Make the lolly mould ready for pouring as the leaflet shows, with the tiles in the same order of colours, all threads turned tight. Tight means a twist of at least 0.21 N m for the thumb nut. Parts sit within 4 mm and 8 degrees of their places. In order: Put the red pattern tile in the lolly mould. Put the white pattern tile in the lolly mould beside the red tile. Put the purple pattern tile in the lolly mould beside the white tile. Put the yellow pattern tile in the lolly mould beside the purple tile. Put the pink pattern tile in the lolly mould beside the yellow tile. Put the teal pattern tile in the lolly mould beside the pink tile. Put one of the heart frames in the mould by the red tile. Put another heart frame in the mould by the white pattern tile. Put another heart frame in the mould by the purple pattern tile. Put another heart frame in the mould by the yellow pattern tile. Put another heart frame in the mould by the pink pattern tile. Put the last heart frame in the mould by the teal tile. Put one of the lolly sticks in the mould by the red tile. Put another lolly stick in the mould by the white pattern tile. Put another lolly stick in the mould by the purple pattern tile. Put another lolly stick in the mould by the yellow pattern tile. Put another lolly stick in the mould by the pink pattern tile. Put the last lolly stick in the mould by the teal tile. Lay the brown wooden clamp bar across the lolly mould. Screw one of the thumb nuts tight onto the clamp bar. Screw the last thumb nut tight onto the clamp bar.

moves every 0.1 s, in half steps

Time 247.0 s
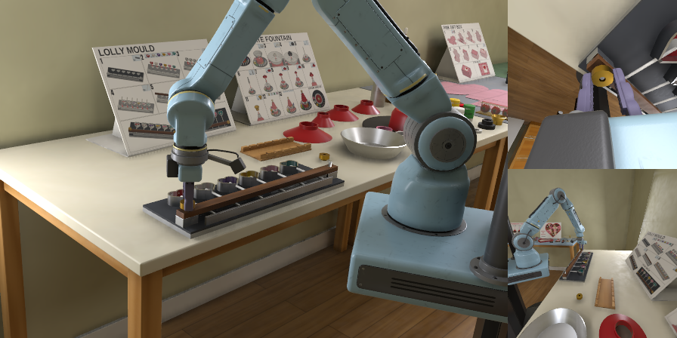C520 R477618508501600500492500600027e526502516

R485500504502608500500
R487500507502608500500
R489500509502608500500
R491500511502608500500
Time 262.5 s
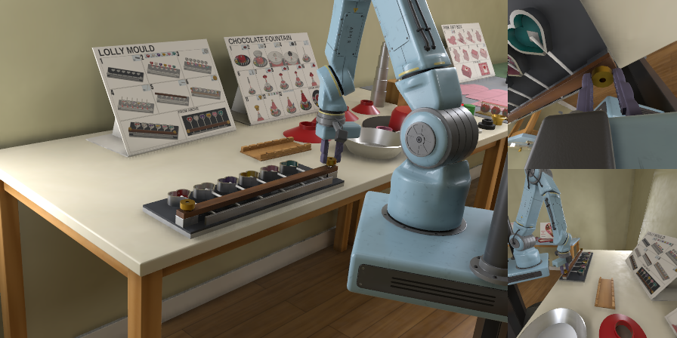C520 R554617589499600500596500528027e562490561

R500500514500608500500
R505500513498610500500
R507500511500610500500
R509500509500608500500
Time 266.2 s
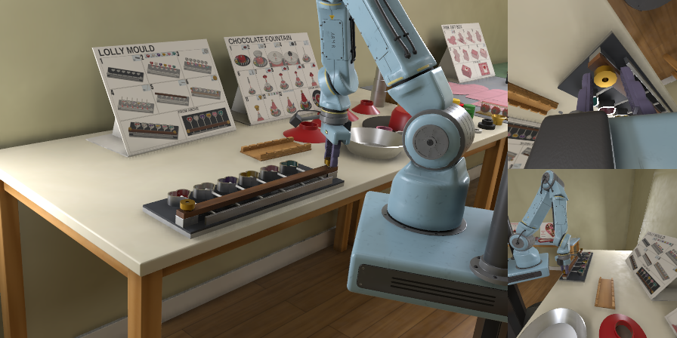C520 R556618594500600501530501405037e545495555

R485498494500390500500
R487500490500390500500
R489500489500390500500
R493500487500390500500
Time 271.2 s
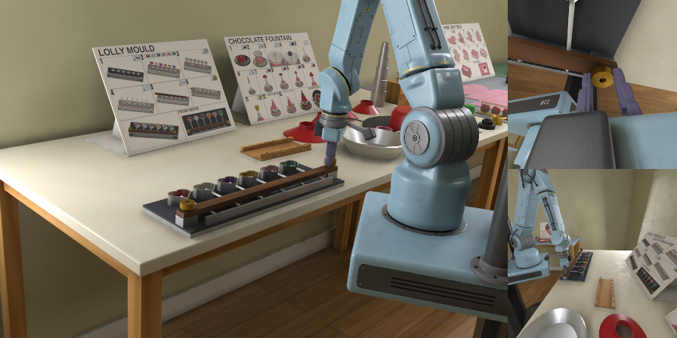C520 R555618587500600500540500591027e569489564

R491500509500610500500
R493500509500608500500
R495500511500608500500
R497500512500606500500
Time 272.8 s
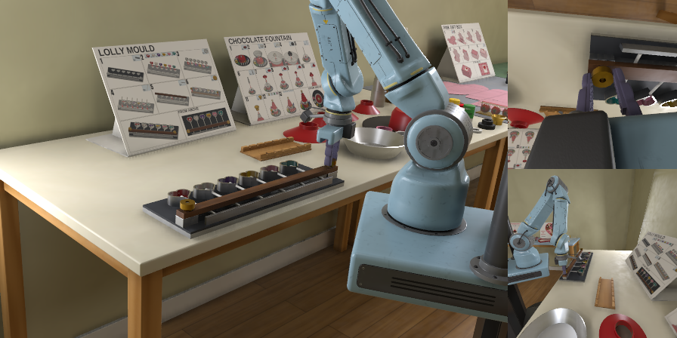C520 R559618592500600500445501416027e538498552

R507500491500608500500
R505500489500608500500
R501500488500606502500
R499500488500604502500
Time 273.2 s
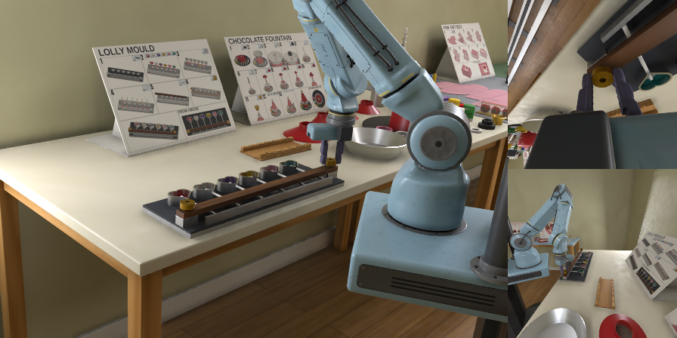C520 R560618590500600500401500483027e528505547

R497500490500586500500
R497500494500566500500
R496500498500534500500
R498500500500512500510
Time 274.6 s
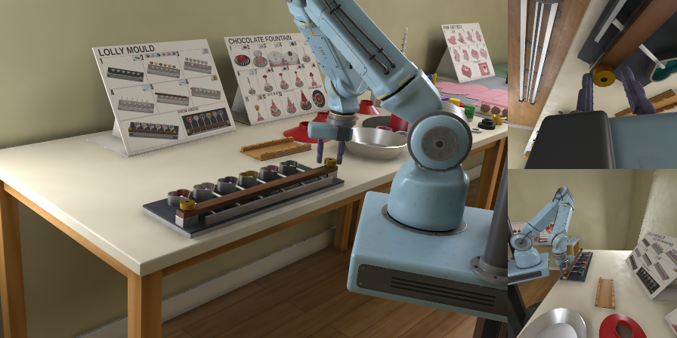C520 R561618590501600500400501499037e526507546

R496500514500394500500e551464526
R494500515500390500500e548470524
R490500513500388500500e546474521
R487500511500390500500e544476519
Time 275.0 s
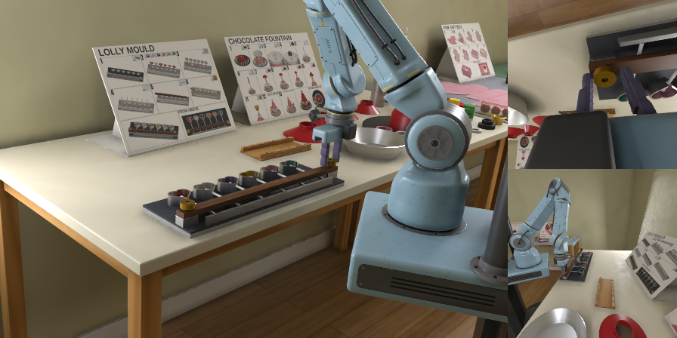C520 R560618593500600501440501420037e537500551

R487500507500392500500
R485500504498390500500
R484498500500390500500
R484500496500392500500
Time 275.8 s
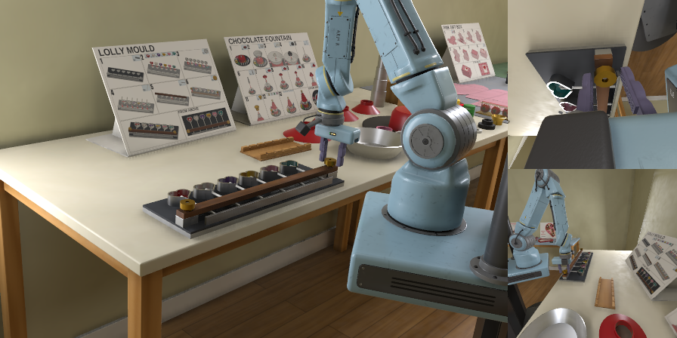C520 R553618592500600500586501449037e553492558

R496500485500390500500
R498500484500392500500
R500500482500390500500
R506500485500388500500
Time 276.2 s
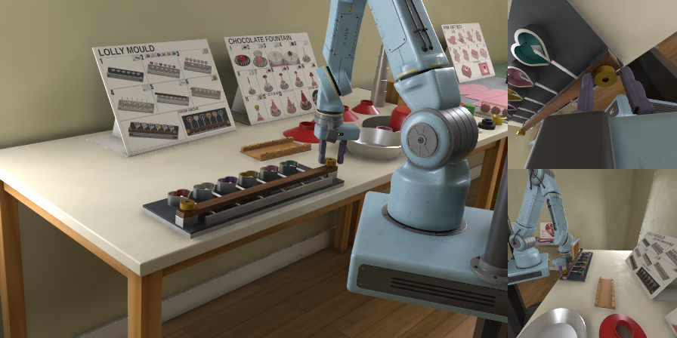C520 R553618589499600500598501520037e560490561

R508500487500390500500
R510500487500392500500
R513500489500390500500
R515500494500390500500
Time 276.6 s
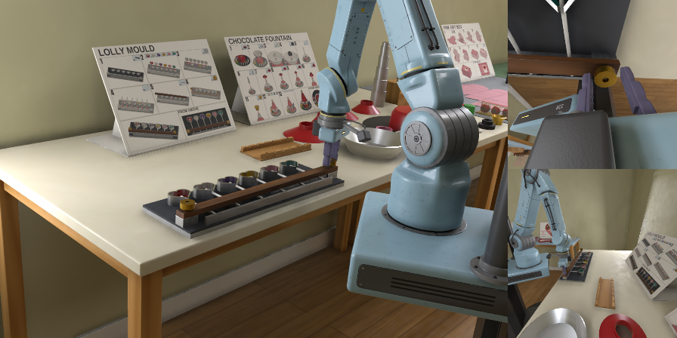C520 R555618586500600499539501592037e567489564

R515500496500392500500
R516500498500392500500
R518500502500390500500
R515500508500392500500
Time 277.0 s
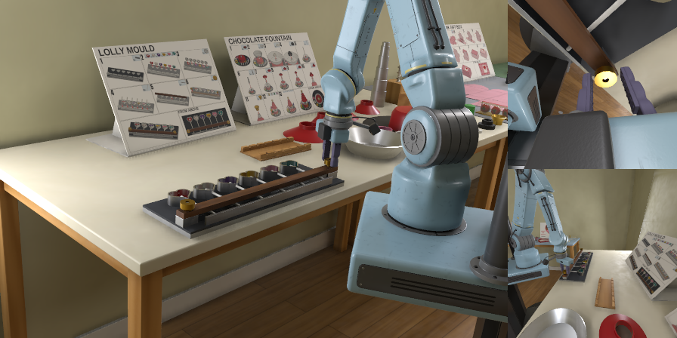C520 R558618586501600500458501591037e574489566

R513500510500392500500
R511500511500390502500
R509500513498390502500
R506500517500388500500
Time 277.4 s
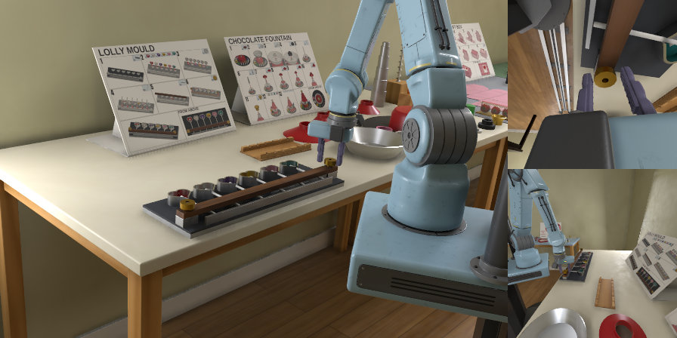C520 R561618588500600500408500539037e582490571

R504500517500392500500
R500500514500406500500
R499500512500422500500
R493500505500450500500
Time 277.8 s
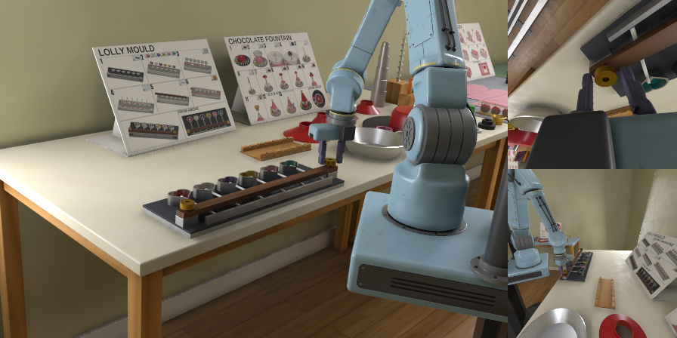C520 R561618591500600501409501457037e589492575

R492502499500478500500
R494502497500490500500
hold
hold
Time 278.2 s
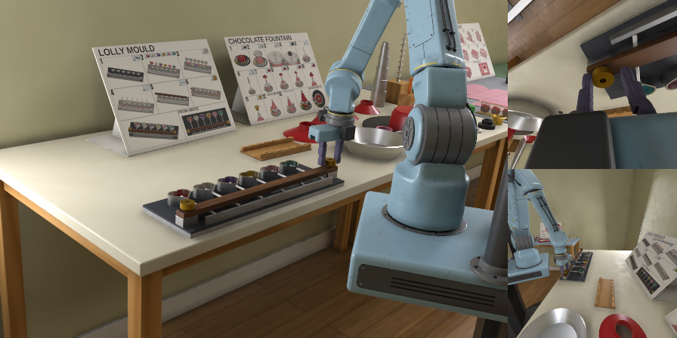C520 R560618591500600501415501448037e589492576

R500500500498502500485
hold
hold
hold
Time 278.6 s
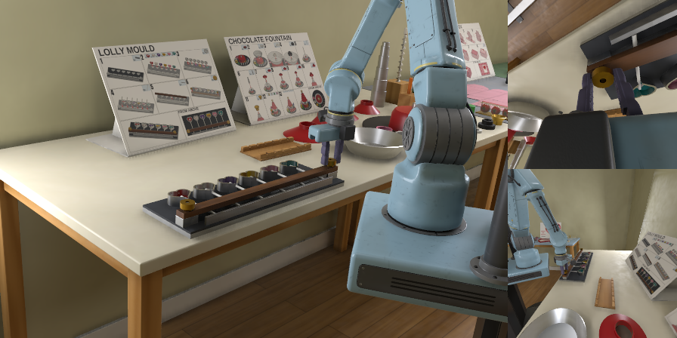C520 R560618591501600500415500448027e590492576

hold
hold
R500500500502504500493
R500500496502526500500
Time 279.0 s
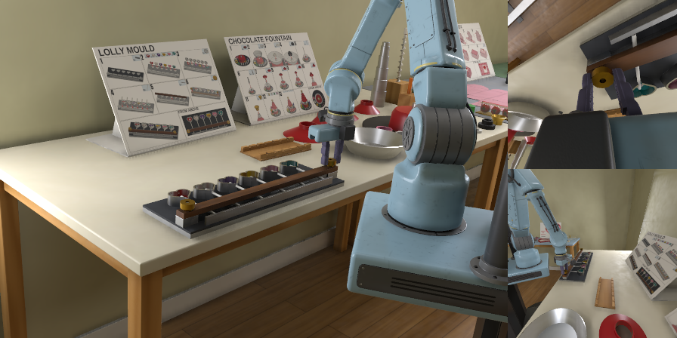C520 R560618591500600500414500448027e589492576

R501500494500552500500
R501500490500578500504
R499500488500598500500
R497500488500606500500
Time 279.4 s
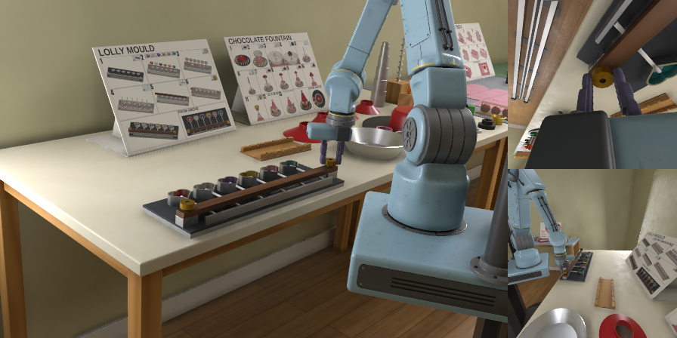C520 R560618590500600500400500493027e584490573

R495500489500606500500
R493500491500608500500
R491500491500610500500
R489500495500606500500
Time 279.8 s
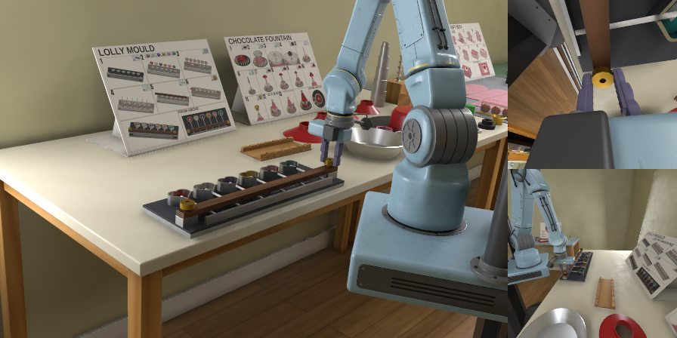C520 R559618587500600500434500575027e577489569

R488500497500608500500
R488500499500610500500
R488500501500608500500
R490500503500606498500
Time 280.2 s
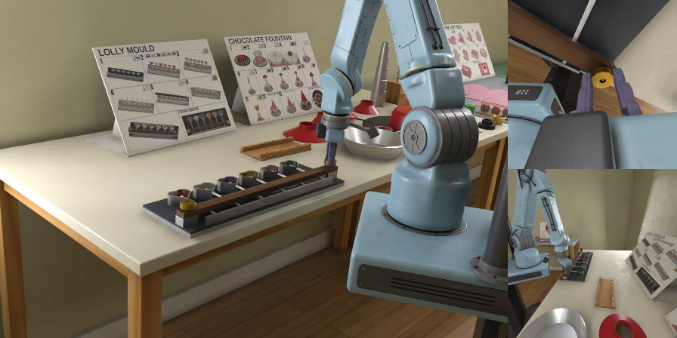C520 R557618586500600500501500600027e571489566

R489500505500606498500
R491500507500606500500
R493500509500608500500
R497500510500608500500
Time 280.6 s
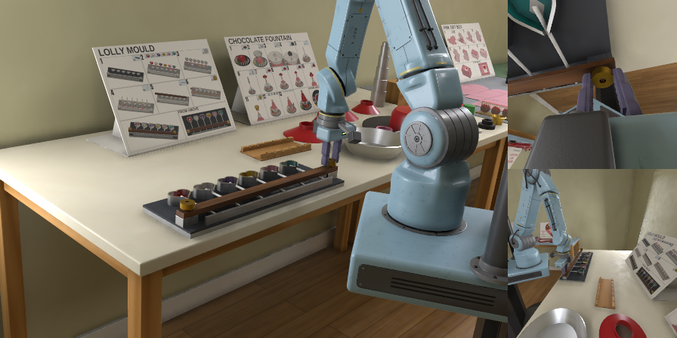C520 R554618588500600500574500568027e565490563

R499500512500608500500
R501500512500608500500e463506486
R503500510500606500500
R505500511500608500500
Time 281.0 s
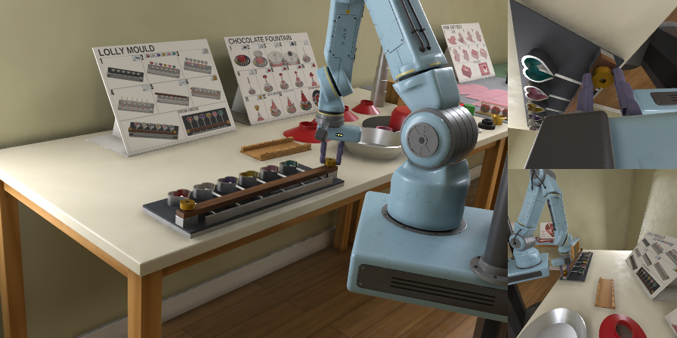C520 R554618590500600500600500491027e557491560

R507500509500606500500
R509500507500606500500
R509500505500608500500
R512500503500610500500
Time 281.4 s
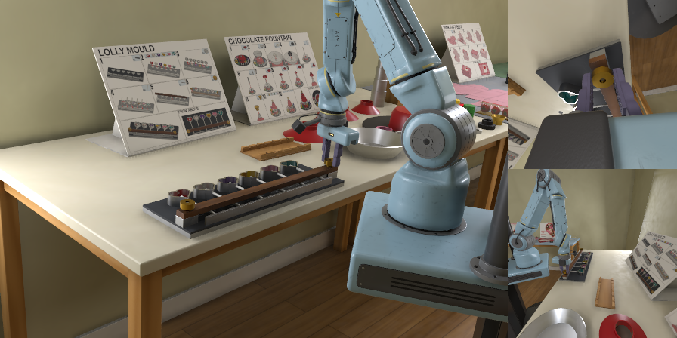C520 R556618593500600501552500415027e549493557

R512500501500606500500
R512500499500608500500
R511500495500606500500
R509500493500606500500
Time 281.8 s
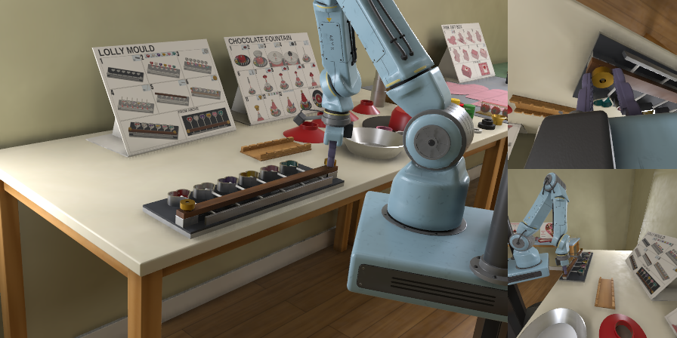C520 R558618593501600501474501404027e541497553

R509500493500608502500
R507500491500610502500
R503500488500610500500
R501500488500610500500
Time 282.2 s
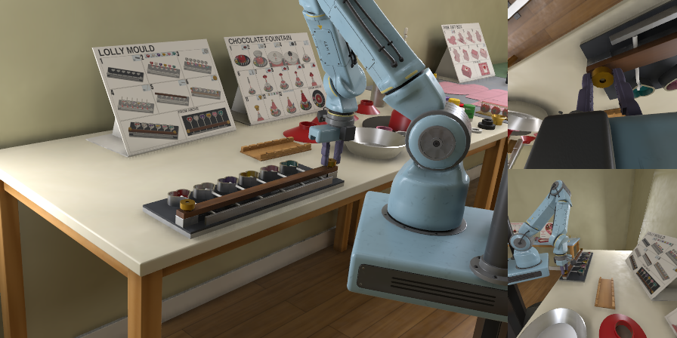C520 R560618591500600500416500446027e531503549

R499500488500604500500
R497500490500588500500
R497500494500564500500
R496500498500534500500
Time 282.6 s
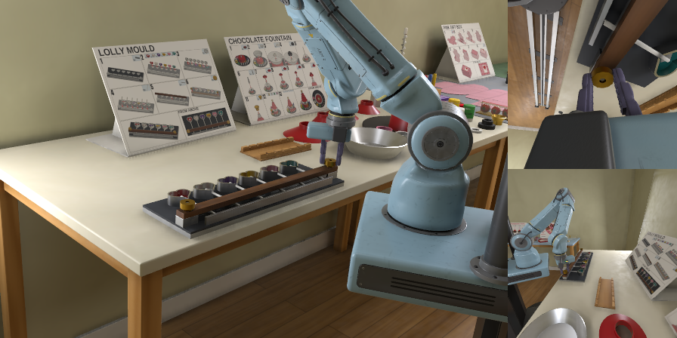C520 R560618589501600500402501519027e523509544

R498500500500512500510
hold
hold
hold
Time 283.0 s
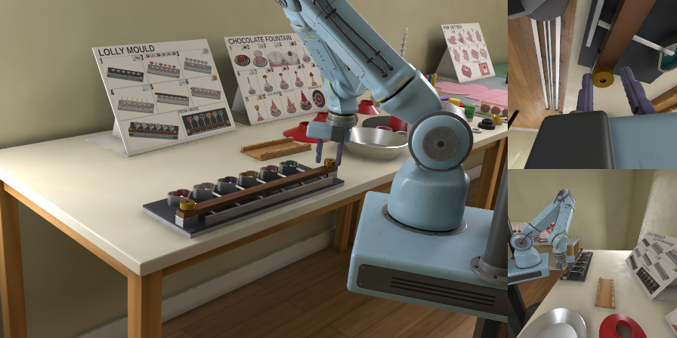C520 R560618589501600500403501525037e522510544

hold
hold
R500500500500492500500
R504500502500480500500
R505500507500452500500
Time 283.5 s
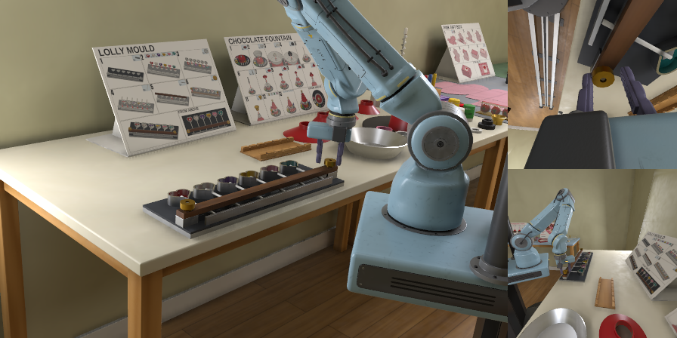C520 R561618589501600500401501514037e523509544

R505500511500424500500
R501500512498404500500e547466528
R496500514498394500500e551466528
R494500515500388500500
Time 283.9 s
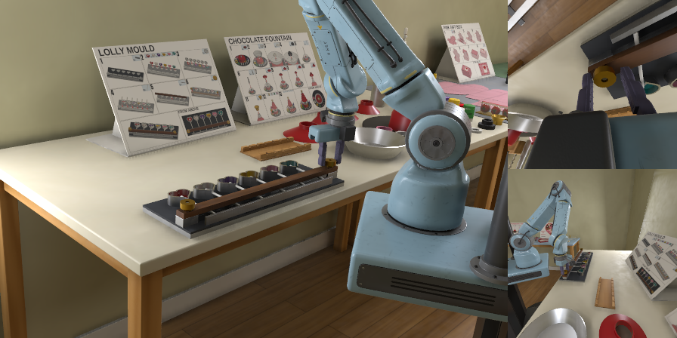C520 R561618592501600500418501442037e532503550

R490500513500390500500
R487500511500390500500
R487498507500390500500
R486498502500390500500
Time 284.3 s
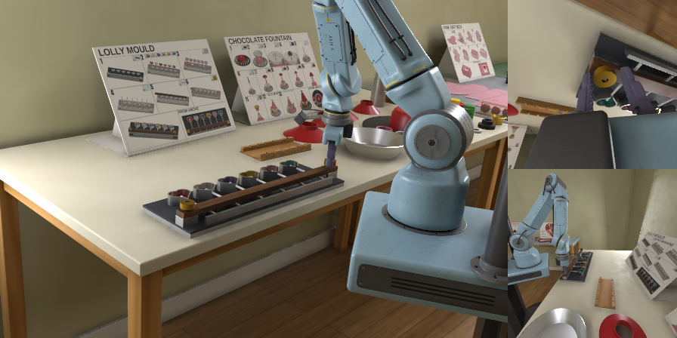C520 R558618594501600501479501402037e541497554

R484500500500388500500
R484500498500390500500
R485500494500390500500
R487500490498390500500
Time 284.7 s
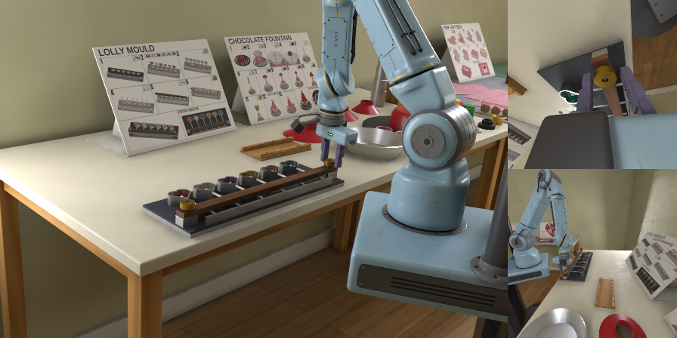C520 R554618593500600501568501427037e550493557

R489500489498390500500
R491500487500390500500
R496500483500392500500
R498500482500390500500
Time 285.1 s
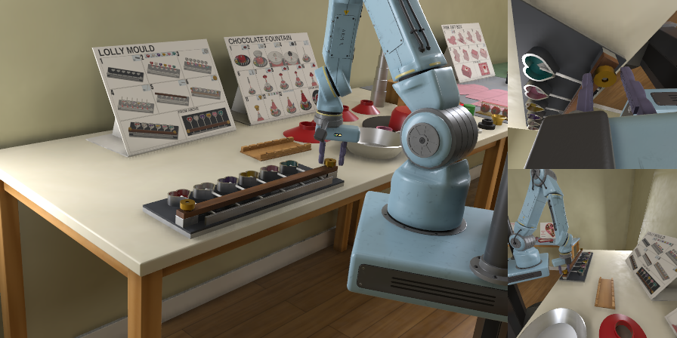C520 R553618590500600500600500503037e557491560

R502500484500390500500
R506500485500388500500
R508500485500390500500
R512500487500392500500
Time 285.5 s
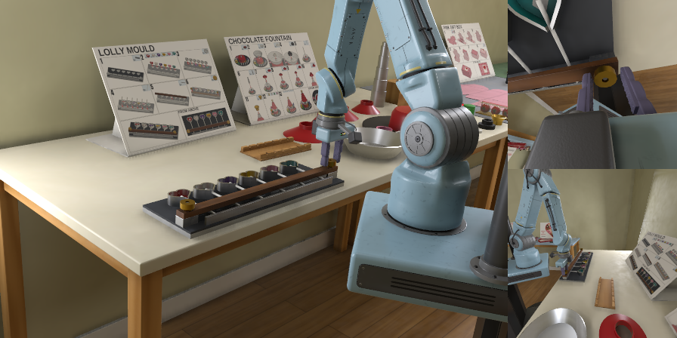C520 R554618586500600500564500577037e564490563

R513500489500392500500
R515500494500388500500
R516500498500390500500
R516500500500390500500
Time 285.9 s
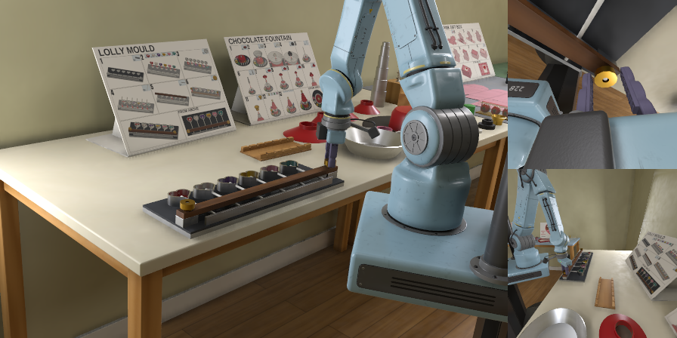C520 R557618585500600500493500600037e570489566

R516500504500392500500
R515500508500390500500
R513500510498394500500
R509500511498404500500
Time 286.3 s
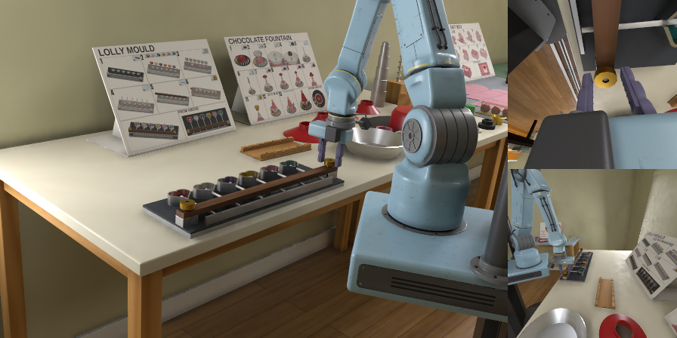C520 R560618587501600500416501555037e578489569

R507500511500422502500
R501500508500448502500
R496500504500476500500
hold
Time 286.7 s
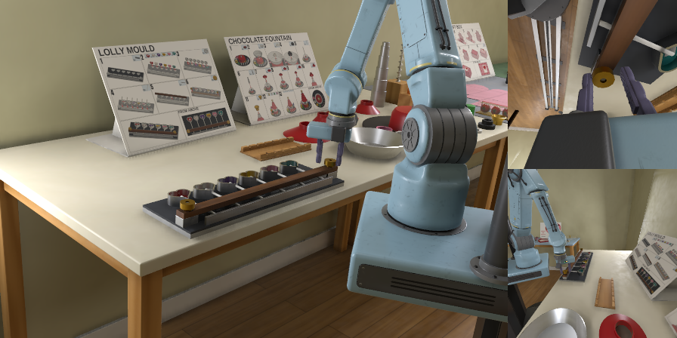C520 R560618589500600500403500524037e582490572

R498500500500498500500
hold
hold
R500500500500502500485
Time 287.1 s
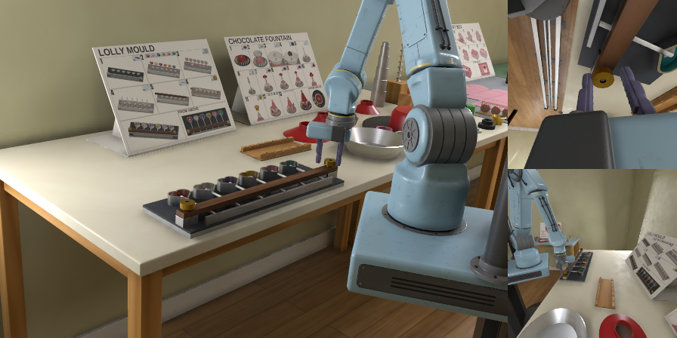C520 R560618589500600500403500523037e582490572

hold
hold
hold
hold
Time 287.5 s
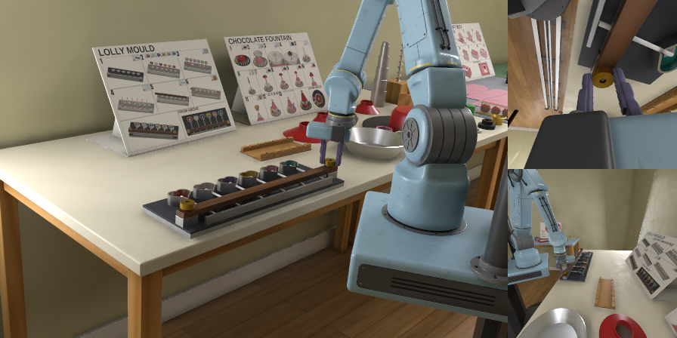C520 R560618589500600500403500524027e582490572

hold
R500500500500512500493
R498500498500536500500
R497500494500566500500
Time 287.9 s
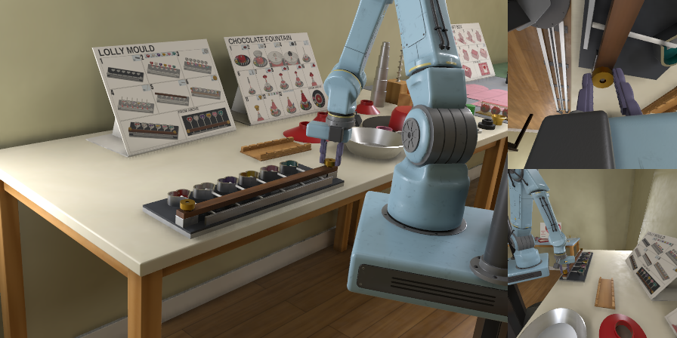C520 R560618588500600500409500542027e581490571

R493500493500590500504
R491500493500602500500
R491500495500606500500
R490500497500604500500
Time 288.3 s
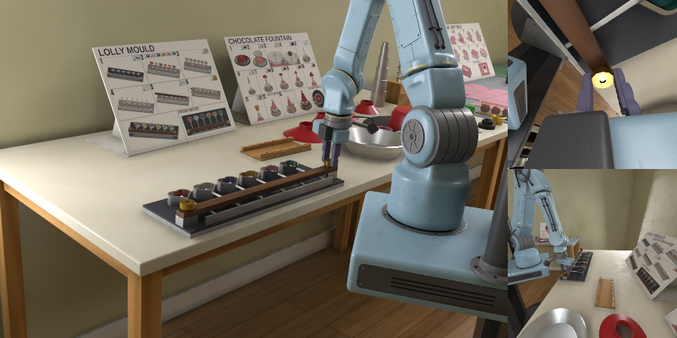C520 R558618587500600500455500589027e575489568

R490500499500608500500
R492500501500590500500
R496500502500562500500
R498500502500542500500
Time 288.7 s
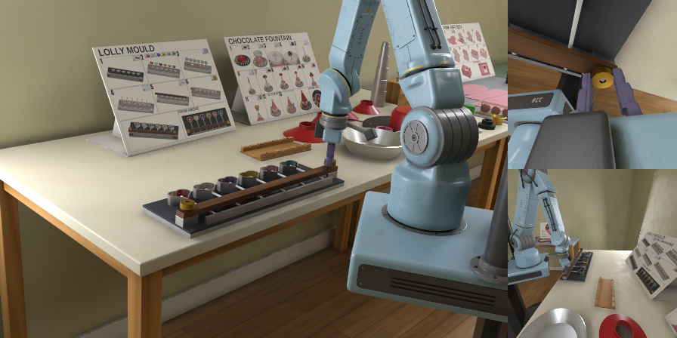C520 R556618587500600500523500597027e570489566

R498500500500536500500
R498500500500536500500
R500500500500534500500
R500500500500534500500
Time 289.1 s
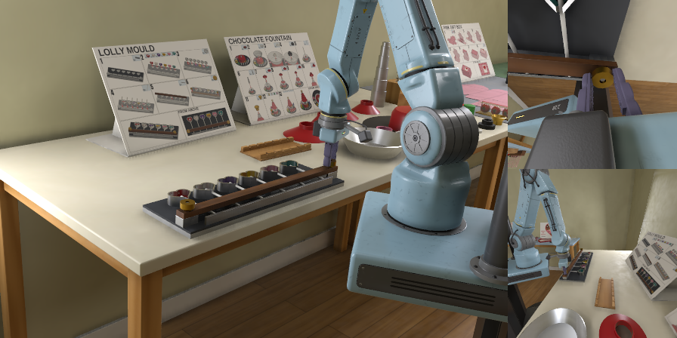C520 R555618587499600500548500588027e568489565

R500500502500534500500
R500500502498534500500
R500500502498536500500
R500500502500536500500
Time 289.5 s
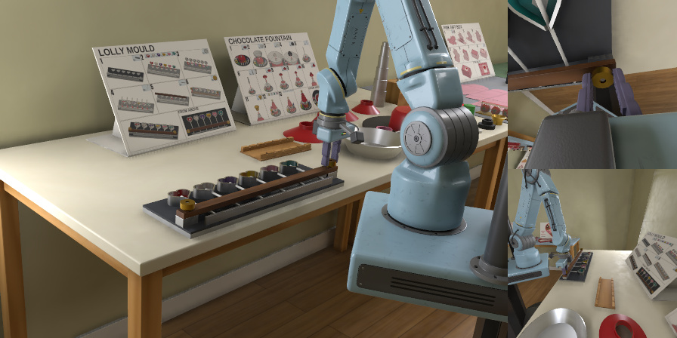C520 R554618588499600500568500573027e566490564

R500500500500534500500
R500500500498534500500
R500500502498534500500
R500500502498536500500
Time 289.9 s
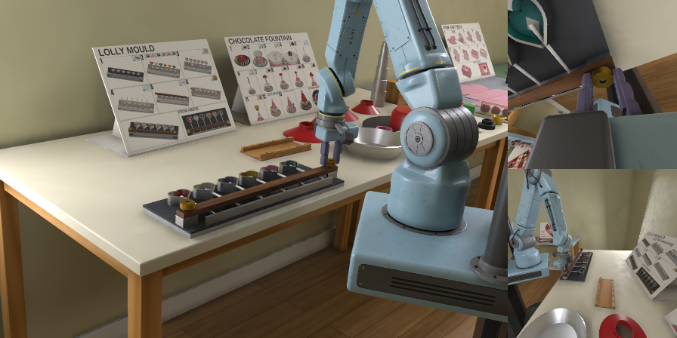C520 R554618589499600500587500550027e564490563

R500500502498536500500
R500500502498534500500
R500500500498534500500
R502500502498550500500
